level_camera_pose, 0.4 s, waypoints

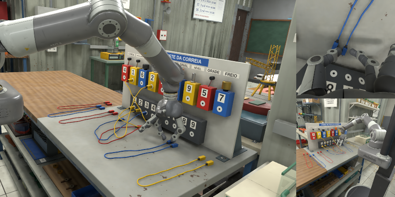R 127 432 964, 7 100 2, -85 5 53, 22, tips 0 -24 175, 30 125 157, 0 22 178, -30 124 157. Base. Camera 467, 2 27 96, 100 -9 0
R532608491507600502415505553022t500500500i500500500m500500500r500500500 B500500500

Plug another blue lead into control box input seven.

R532612491507600502415505553015t500504500m500496500r500499500
